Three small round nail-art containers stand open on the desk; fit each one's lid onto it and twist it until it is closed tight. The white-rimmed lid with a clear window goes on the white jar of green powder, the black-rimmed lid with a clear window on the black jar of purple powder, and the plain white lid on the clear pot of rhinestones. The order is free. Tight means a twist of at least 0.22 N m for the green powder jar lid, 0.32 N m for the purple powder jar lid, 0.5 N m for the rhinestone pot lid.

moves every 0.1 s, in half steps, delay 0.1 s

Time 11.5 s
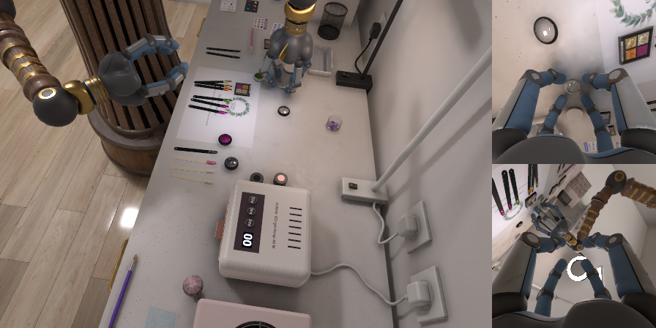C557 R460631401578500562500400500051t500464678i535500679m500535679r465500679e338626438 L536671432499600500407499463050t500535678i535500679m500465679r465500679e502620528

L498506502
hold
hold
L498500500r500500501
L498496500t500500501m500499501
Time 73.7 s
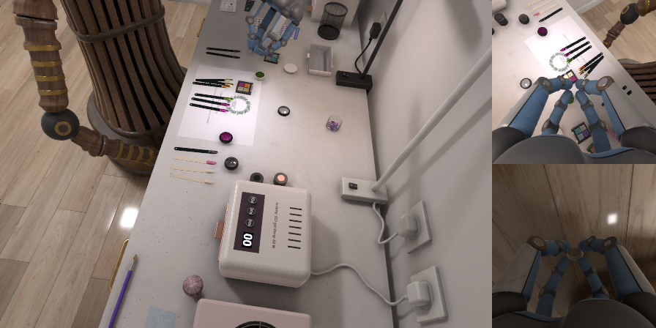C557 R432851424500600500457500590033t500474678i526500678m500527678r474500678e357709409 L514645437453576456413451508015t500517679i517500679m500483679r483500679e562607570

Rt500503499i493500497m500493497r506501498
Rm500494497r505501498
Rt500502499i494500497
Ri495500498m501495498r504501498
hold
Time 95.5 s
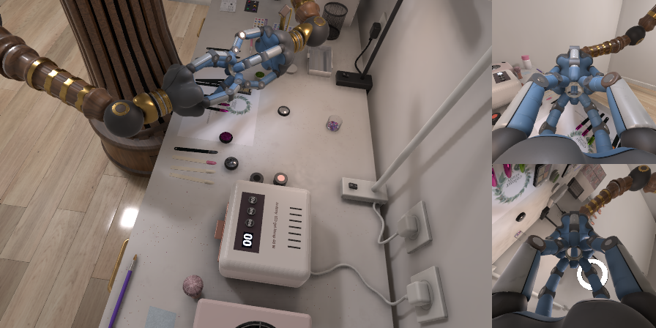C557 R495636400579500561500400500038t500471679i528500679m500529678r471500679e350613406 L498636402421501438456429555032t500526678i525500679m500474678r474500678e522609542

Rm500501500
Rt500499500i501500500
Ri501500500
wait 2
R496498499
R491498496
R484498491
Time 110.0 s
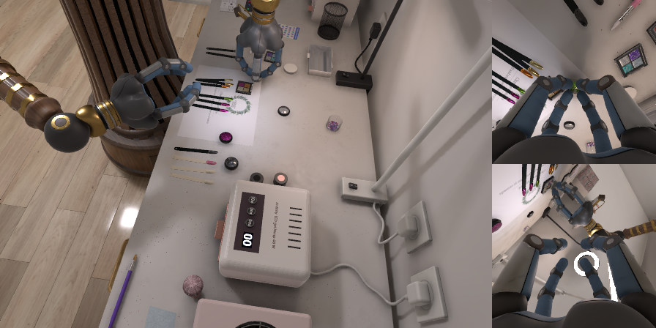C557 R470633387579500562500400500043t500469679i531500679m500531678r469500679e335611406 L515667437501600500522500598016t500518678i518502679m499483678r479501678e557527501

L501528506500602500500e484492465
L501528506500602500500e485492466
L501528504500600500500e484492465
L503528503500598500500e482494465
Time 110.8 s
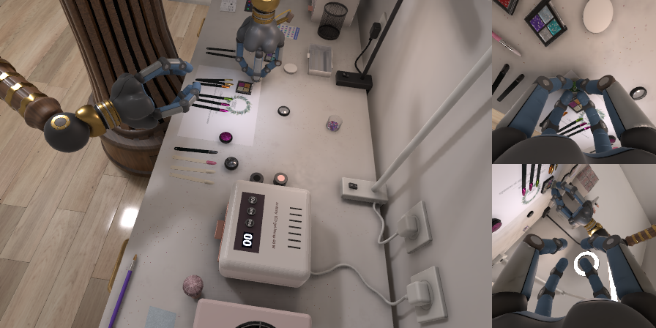C557 R470633387579500562500400500043t500469679i531500679m500531678r469500679e335611407 L515667438501600500599499484016t500518678i518501679m500483678r480501678e551514489

L503528503500596500500
L503528503500594500500e490512482
L501528504500592500500e496522493
L501524504500566500500e502526502
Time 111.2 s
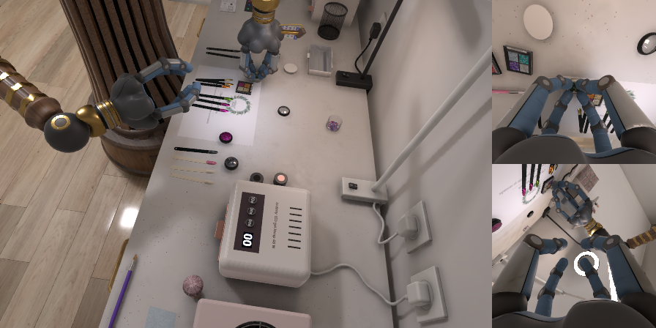C557 R470633387579500562500400500043t500469679i531500679m500531678r469500679e335610407 L515668438501600500563500423016t500518678i518501679m500483678r480501678e548510484

L501518504500528500500e508528509
L501512504e511526514
L499508504e512524516
L499506504e512524518
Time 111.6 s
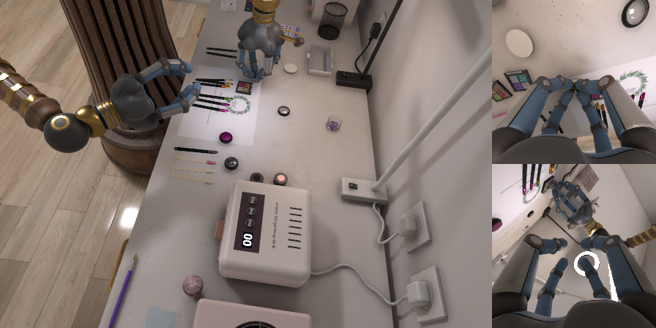C557 R470634386579500562500400500043t500469679i531500679m500531678r469500679e334611407 L515667438501600500538500407016t500518678i518501679m500483678r479501678e550512487

L499504504e512524518
L499502504e509516514
hold
hold
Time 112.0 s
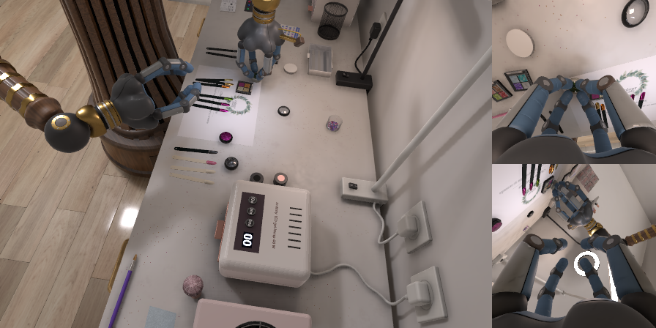C557 R470633387579500562500400500043t500469679i531500679m500531678r469500679e334611407 L515667438501600500538500407016t500518678i518501679m500483679r480501679e552515490

hold
L500500502e503512505
L500498502e506512511
L498498502e506512511
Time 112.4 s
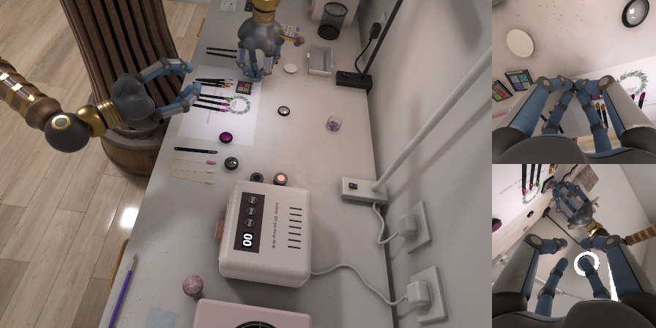C557 R470633387579500562500400500043t500469679i531500679m500531678r469500679e334611407 L516667438501600500538500407016t500518678i518501679m500483679r480501679e553515491

Le503510505
hold
hold
Lt500493497i487499493
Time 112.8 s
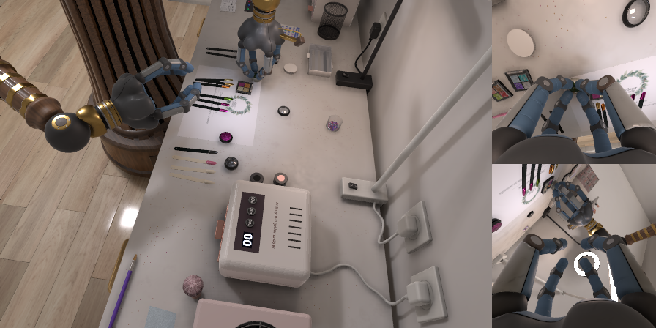C557 R470633387579500562500400500043t500469679i531500679m500531678r469500679e334612407 L516667438501600500538500408016t500518678i518501679m500482679r480501679e554517493

Lt500498498i493499495m500506495r508499495
Lt500507500i504499498m500495498r498499498
Lt500512501i512499500m500488500r490499500
Lt500512502i514499501m500486502r489499501
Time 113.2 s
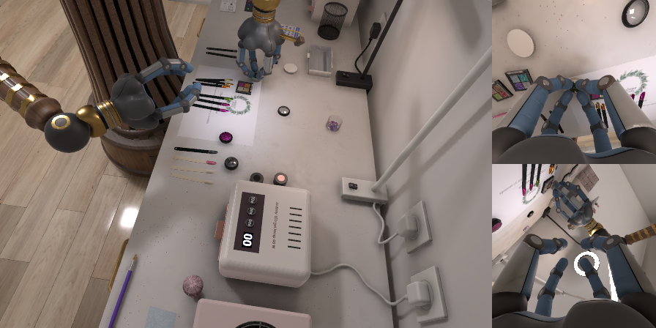C557 R470633387579500562500400500043t500469679i531500679m500531678r469500679e334612407 L516667438501600500538500408017t500518677i518501678m500482677r480501678e554517493

Li511500502m500490502r491500502
Li504500501
Lt500501500r499500500
hold
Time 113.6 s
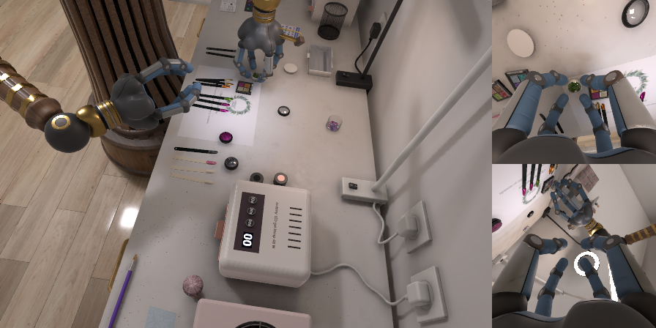C557 R470634387579500562500400500043t500469679i531500679m500531678r469500679e334612407 L516667438501600500538500408042t500530679i531500679m500469679r469500679e554517493

hold
Le506514511
L500500500e510524518
L501502496e507524513
L500504498e507524515
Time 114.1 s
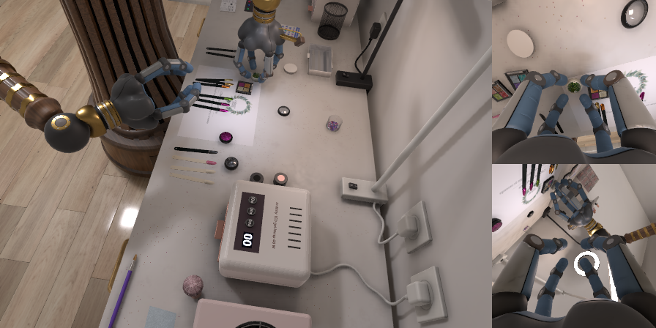C557 R470634387579500562500400500043t500469679i531500679m500531678r469500679e334611407 L516667438501600500538500407042t500531679i531500679m500469679r469500679e555519495

Le508522517
hold
hold
hold
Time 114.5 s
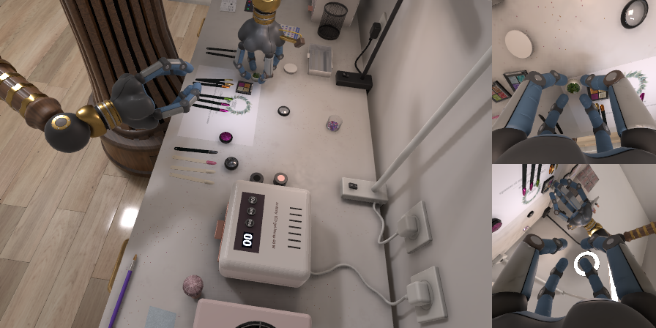C557 R470634387579500562500400500043t500469679i531500679m500531678r469500679e334611407 L516668437501600500538500408042t500531679i531500679m500469679r469500679e556522498

L497500503e504514509
L495500505e504518511
L497500507e504514511
hold
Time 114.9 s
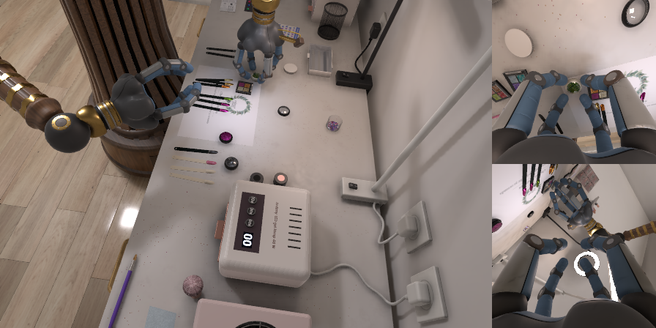C557 R470634387579500562500400500043t500469679i531500679m500531678r469500679e334611407 L515668438501600500538500408042t500531679i531500679m500469679r469500679e557524499

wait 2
Lt500497500i497500500m500503500r502500500
Lt500491500i491500500m500508500r508500500
Lt500488500i487500500m500512500r512500500
Lt500494500i495500499m500509500r509500500
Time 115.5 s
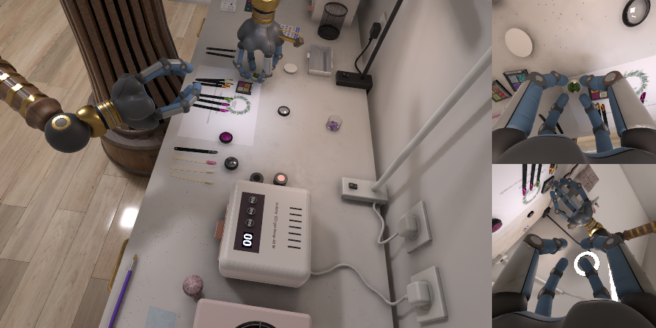C557 R470634387579500562500400500043t500469679i531500679m500531678r469500679e334611407 L515668438501600500538500408036t500527679i528500679m500472679r471500679e557525500

Lt500496498i494500497m500506497r505500497
Lt500496496i492500495m500507495r506500495
Lt500496497r505500496
Lt500496499i492500497m500506498r506500498
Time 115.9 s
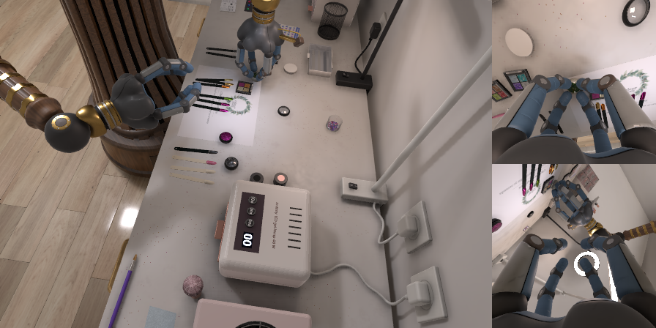C557 R470634387579500562500400500043t500469679i531500679m500531678r469500679e334611407 L515668438501600500538500408019t500519677i520500678m500481677r480500677e557525500

Lt500496499i491500496m500507497r507500497
Lr508500497
hold
hold
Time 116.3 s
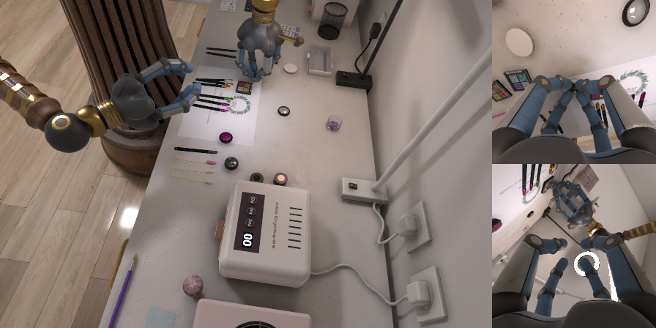C557 R470634387579500562500400500043t500469679i531500679m500531678r469500679e334611407 L515668438501600500538500408017t500517677i519500678m499481677r480500677e557525500

L498500502e500510502
L498498502e505516513
L498494502e506520517
L500490500e506516517
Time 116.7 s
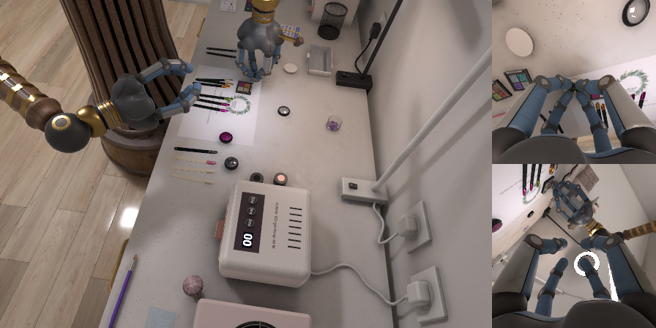C557 R470634387579500562500400500043t500469679i531500679m500531678r469500679e334611407 L515667438501600500538500408016t500517677i519500678m499482677r480500678e557526502

L498488502e506516519
L498488500e506512517
Le501510506
hold
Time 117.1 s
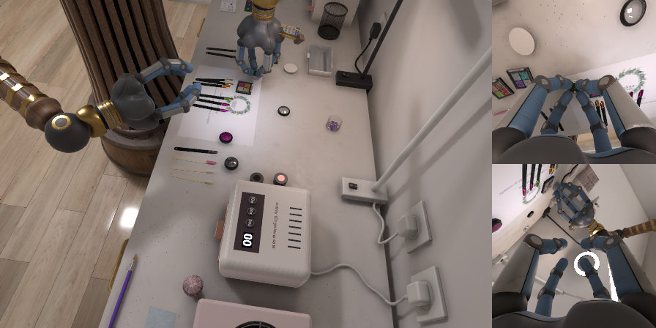C557 R470634387579500562500400500043t500469679i531500679m500531678r469500679e334611407 L515665438501600500538500408016t500518677i519500678m499482677r480500678e559529506

hold
hold
hold
hold
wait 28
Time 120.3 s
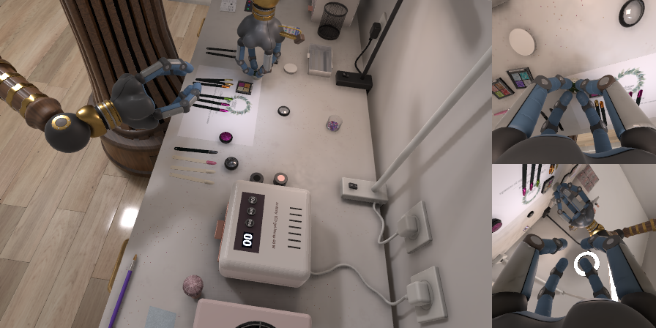C557 R470634387579500562500400500043t500469679i531500679m500531678r469500679e334611407 L515665438501600500538500408016t500518677i519500678m499482677r480500678e559529506

hold
hold
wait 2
Rr499500500 L498492502
L498486502
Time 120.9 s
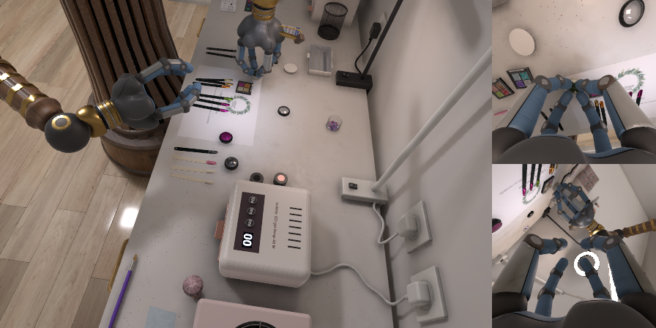C557 R470634387579500562500400500043t500469679i531500679m500531678r469500679e334611407 L515665438501600500538500408016t500518677i519500678m499482677r480500678e559529506

L500476498498500502500
L497470497497498505500
L494464491493494508500
L491462486490490512500
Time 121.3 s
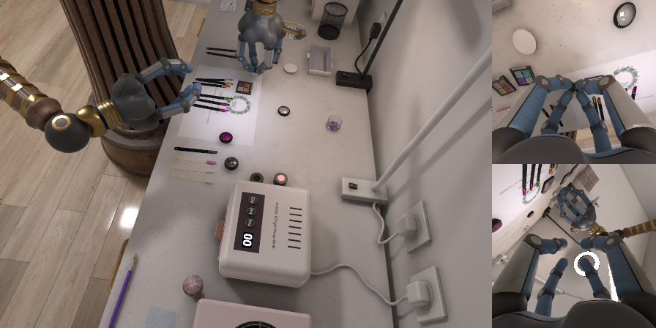C557 R470634387579500562500400500043t500469679i531500679m500531678r468500679e334611407 L515661437499600499539499408016t500518677i519500678m499482677r480500678e560527508

L492466483489484517500
L492470481488480521500
L492476481487476523500
L492478481487474523500
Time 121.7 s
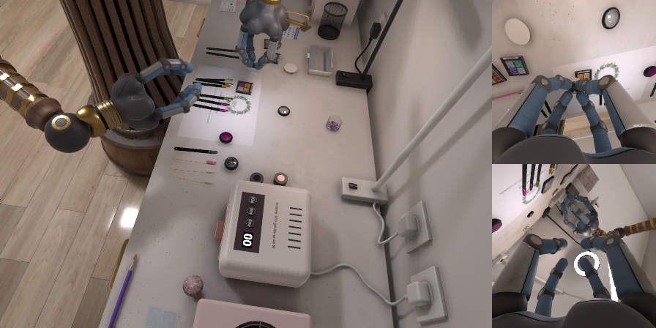C557 R470634387579500562500400500043t500469679i531500679m500531678r468500679e334611407 L513653433488599490549498413016t500518677i519500678m499482677r480500678e562526517

L490480482489474525500e505528542
L490484484491474526500e505528540
L492486483491474526500e503536542
L492486483493474526500e499548543
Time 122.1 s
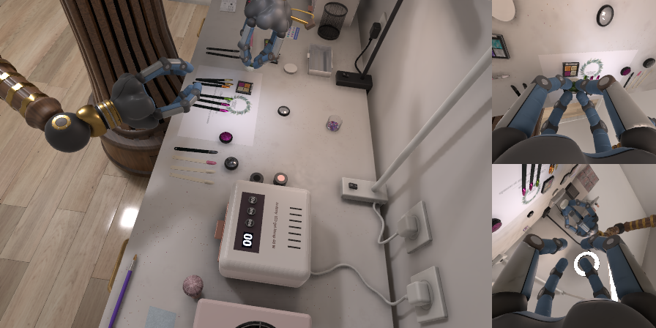C557 R470634387579500562500400500043t500469679i531500679m500531678r468500679e334611407 L510649428473594479566502425016t500518677i519500678m499482677r480500678e564532527

L493486485495474526500e496548540
L493490485496474528500e494550540
L493490485496476528500e493548536
L493490485496476528500
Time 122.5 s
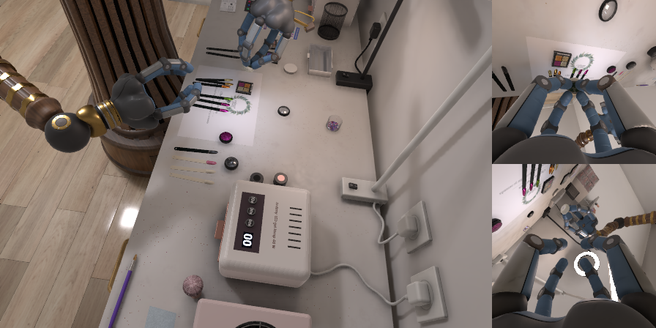C557 R470634387579500562500400500043t500469679i531500679m500531678r468500679e334611407 L509646424460586469578514439016t500518677i519500678m499482677r480500678e563541537

L493490487498476529500
L493492487500478531500
L491492486500478531500
L491492488502478530500
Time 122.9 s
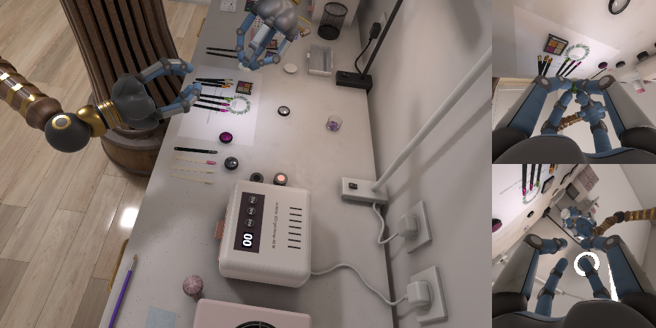C557 R470634387579500562500400500043t500469679i531500679m500531678r468500679e334611407 L507644420448576460583531453016t500518677i519500678m499482677r480500678e561552544

L493490487502480530500
L495492487502480530500e480550512
L491494488505480532500e479548509
L491494488505482532500e477552507
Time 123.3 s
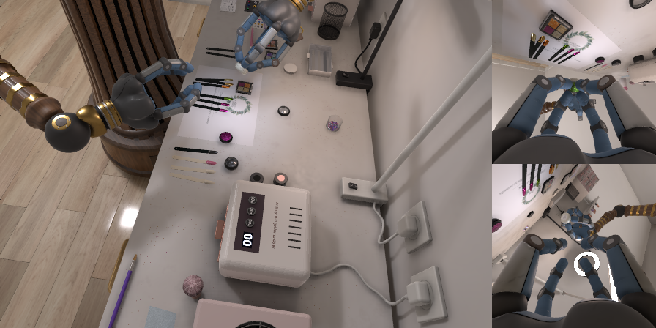C557 R470634387579500562500400500043t500469679i531500679m500531678r468500679e334611407 L505642417439563452579551467016t500518677i519500678m499482677r480500678e557563549

L493494487505484532500e475554505
L493492487505484534500e474552502
L493492487507486533500
L491494488507486533500
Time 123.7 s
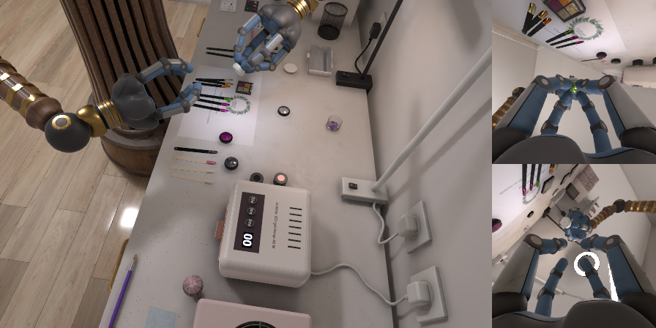C557 R470634387579500562500400500043t500469679i531500679m500531678r468500679e334611407 L504640413432549446567571480016t500518677i519501678m499482677r480500678e552574551

R500500502502500502500 L491494488508486535500
R502500502505500503500 L493494487508488535500
R507500503508500507500 L494494489510490535500e477534487
R511500502512500510500 L494494489510492535500e478530484
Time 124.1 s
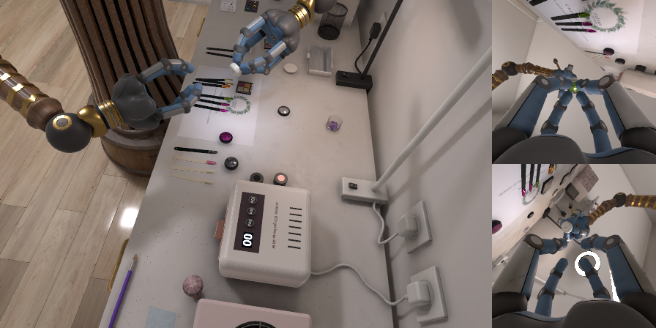C557 R470634387579500562501400499043t500469679i531500679m500531678r468500679e335611406 L502638410426534442548587491016t500518677i519501678m499482677r480500678e546584551

R513500503517500513500 L494496489510492535500e476532483
R517500504519500514500 L491496488509492533500e474536483
R520502508520500516500 L491494488509494533500e468542482
R525502511522502518500 L492494490509496531500e461548482
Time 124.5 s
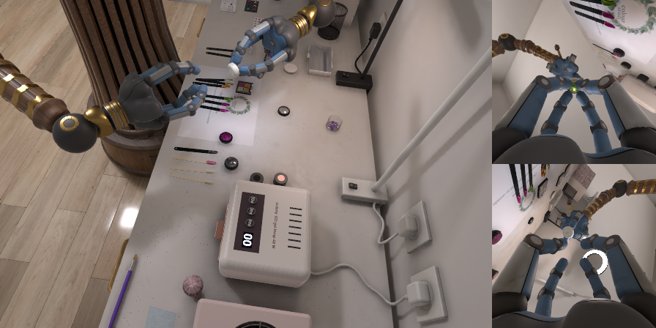C557 R474634387579500562510401487043t500469679i531500679m500531678r468500679e337610404 L501637407423519439523597500016t500518677i519501678m499482677r480500678e541591548

R530500514522502518500 L494496491508498527500e457546483
R531500520522500518500 L494496493507498523500e461540482
R533502521522500518500 L495496495506498519500e472526486
R534500523519500514500 L497498497505500515500
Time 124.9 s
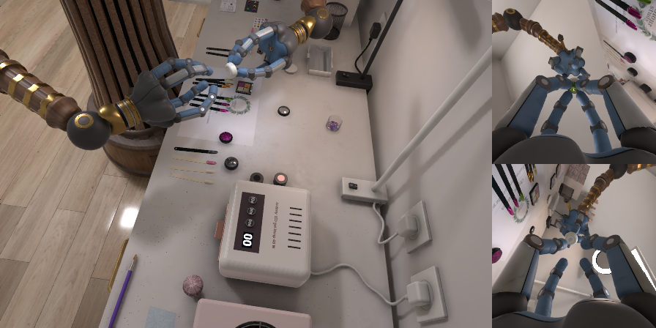C557 R480635390579500562524408470043t500469679i531500679m500531678r468500679e340609402 L500636405422506438502600507016t500518677i519501678m499482677r480500678e532600546

R532498524512500510500 L498498498502500510500
R527498523508502509500e517500492 L498496498501500506500e486516491
R523498520505502505500e513498493 L498498500501500504500e488514492
R518498517504500501500
